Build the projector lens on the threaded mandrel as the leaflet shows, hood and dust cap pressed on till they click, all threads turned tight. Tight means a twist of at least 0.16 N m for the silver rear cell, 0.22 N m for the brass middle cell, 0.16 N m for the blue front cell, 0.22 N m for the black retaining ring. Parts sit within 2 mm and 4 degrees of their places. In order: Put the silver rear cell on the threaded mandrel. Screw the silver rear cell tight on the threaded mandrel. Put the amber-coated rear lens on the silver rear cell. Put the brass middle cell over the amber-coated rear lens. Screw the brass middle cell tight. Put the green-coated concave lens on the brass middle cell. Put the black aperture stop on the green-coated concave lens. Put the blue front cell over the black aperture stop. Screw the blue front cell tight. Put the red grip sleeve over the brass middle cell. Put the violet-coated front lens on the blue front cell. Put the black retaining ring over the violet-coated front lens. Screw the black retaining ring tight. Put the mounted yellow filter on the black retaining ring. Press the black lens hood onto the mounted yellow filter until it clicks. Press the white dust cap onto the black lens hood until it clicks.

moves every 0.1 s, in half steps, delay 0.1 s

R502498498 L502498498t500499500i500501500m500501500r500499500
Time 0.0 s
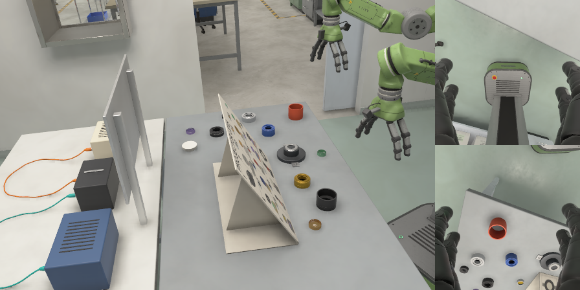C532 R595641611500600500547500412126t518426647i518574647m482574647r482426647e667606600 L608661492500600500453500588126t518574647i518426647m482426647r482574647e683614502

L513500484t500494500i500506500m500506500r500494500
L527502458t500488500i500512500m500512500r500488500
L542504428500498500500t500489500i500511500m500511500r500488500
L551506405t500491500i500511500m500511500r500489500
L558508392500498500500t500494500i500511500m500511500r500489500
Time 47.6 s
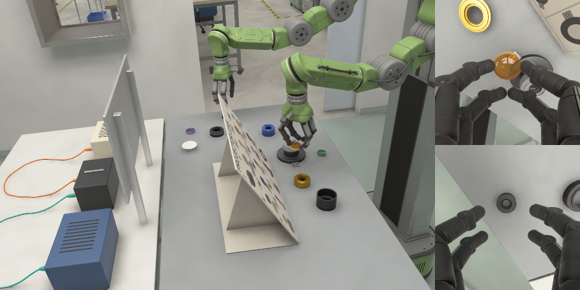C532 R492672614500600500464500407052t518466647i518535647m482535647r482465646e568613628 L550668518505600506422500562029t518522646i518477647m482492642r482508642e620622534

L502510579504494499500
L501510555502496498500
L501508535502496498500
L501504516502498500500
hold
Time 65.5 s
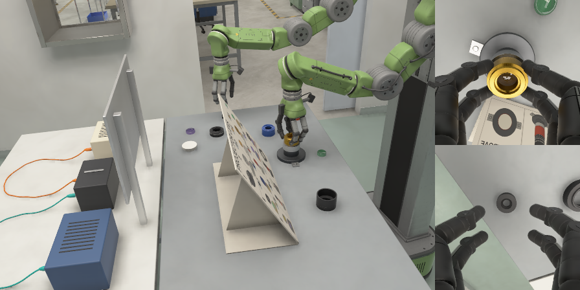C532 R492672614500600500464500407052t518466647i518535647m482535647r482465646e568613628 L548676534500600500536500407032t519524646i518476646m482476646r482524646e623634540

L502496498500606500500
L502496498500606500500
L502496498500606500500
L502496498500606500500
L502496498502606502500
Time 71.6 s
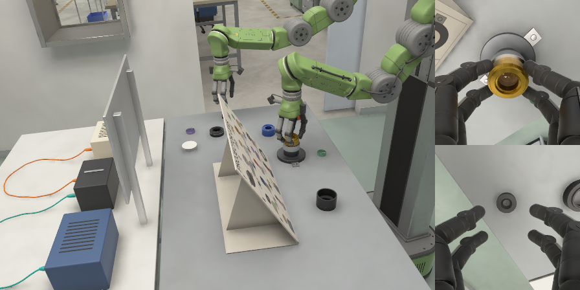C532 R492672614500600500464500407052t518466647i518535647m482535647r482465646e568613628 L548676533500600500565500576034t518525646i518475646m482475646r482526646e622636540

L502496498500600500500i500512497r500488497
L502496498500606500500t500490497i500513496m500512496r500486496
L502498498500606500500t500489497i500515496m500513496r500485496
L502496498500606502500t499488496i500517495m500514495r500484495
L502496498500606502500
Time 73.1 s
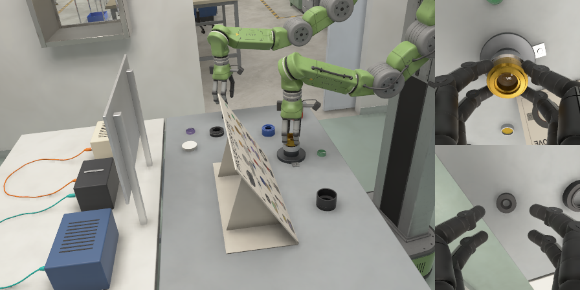C532 R492672614500600500464500407052t518466647i518535647m482535647r482465646e568613628 L548676533500600501465501406032t518524646i518475646m482475646r482525646e623632540

L502496500500606502500
L502496500500606502500
L502496500500606502500
L502496500500606500500
L502496500500606500500
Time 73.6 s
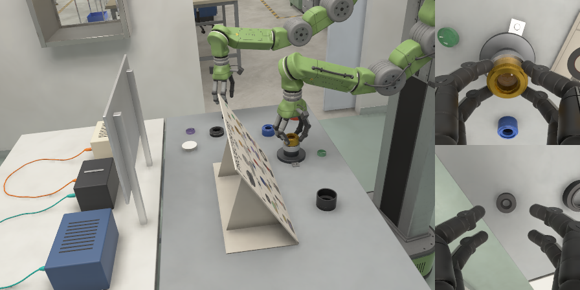C532 R492672614500600500464500407052t518466647i518535647m482535647r482465646e568613628 L548676533500600500403500477032t518524646i518476646m482475646r482525646e624630540

L502496500500606502500
L502496500500608502500
L502496500500608502500
L502496500500606500500e498492500
L502496500500606500500
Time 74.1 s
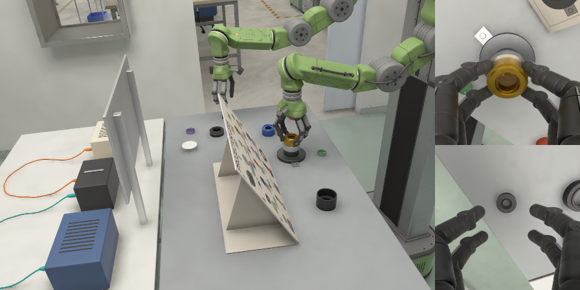C532 R492672614500600500464500407052t518466647i518535647m482535647r482465646e568613628 L548676533500600500427500568032t518524646i518476646m482475646r482525646e625627540

L502496500500606500500t500490497i500515495m500514496r500486496
L502496498500606502500t500496499i500507499m500506499r500494499
L502496498500604502500t500501500i500499500m500499500r500501500
L502496498500574500500
L502496500500534500500t500501500i500498500m500498500r500501500
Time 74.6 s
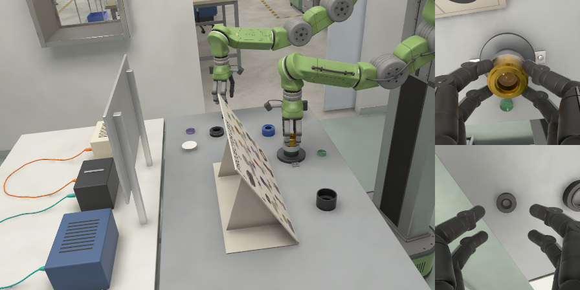C532 R492672614500600500464500407052t518466647i518535647m482535647r482465646e568613628 L548676533499600500515500599034t519525647i518475647m482475646r482526647e625624540

Lt500501500i500498500m500498500r500501500
Lt500503500i500496500m500496500r500503500
Lt500507500i500494500m500493500r500506500
Lm500495500
L504500501500488500500r500503500
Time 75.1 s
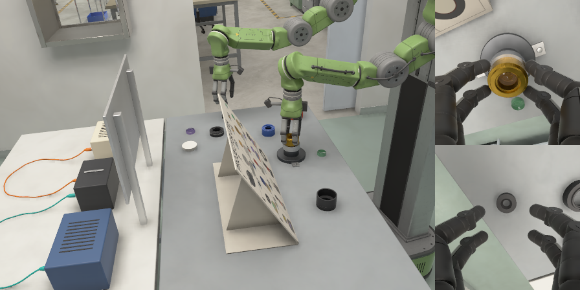C532 R492672614500600500464500407052t518466647i518535647m482535647r482465646e568613628 L548675533499600500530500596043t519529647i518470647m482470646r482530647e625623540

L504500501502448498500t500501500
L502502498502408498500
L502502498500390498500
L502500500500386500500
L502498500498384500500
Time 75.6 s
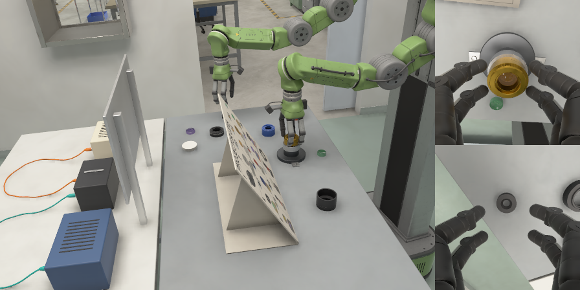C532 R492672614500600500464500407052t518466647i518535647m482535647r482465646e568613628 L548676533500600501474499597050t519533647i518467647m482467646r482533647e624625540

L504498501500384500500
L504500501500384500500
L502500498500384498500
L502498498500386498500
L502498500500386500500
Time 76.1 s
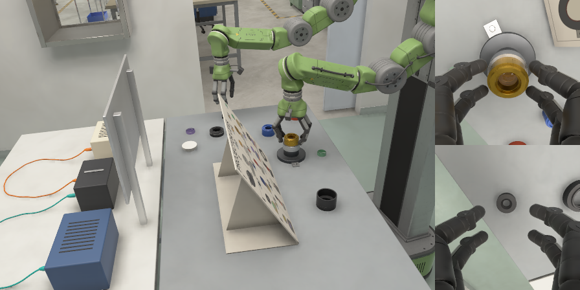C532 R492672614500600500464500407052t518466647i518535647m482535647r482465646e568613628 L548676533500600501403500524050t519533647i518467647m482467646r482533647e624629540

L502498500500384500500
L502498500500384498500
L502498500500386498500
L502500500500384498500
L502498500498384500500
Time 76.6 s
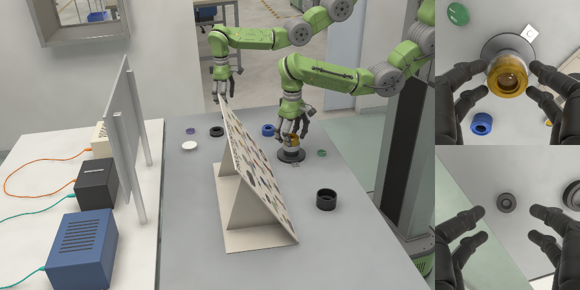C532 R492672614500600500464500407052t518466647i518535647m482535647r482465646e568613628 L548676533500600501432501427050t519533647i518467647m482467646r482533647e623631540

L502498498498386500500
L502498500500386500500
L502500500500384500500
L502498500500384500500
L502498500500386498500
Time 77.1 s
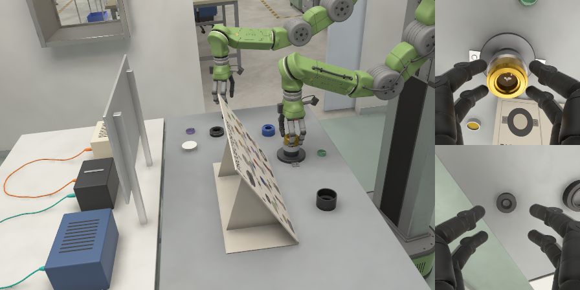C532 R492672614500600500464500407052t518466647i518535647m482535647r482465646e568613628 L548676533500600500531500405050t519533647i518467647m482467646r482533647e623634540

L502498498500386500500
L502500498500386500500
L502498500500384500500
L502498500500384500500t500497500i500503500m500503500r500497500
L502498500500386500500t500495500i500505500m500504500r500495500
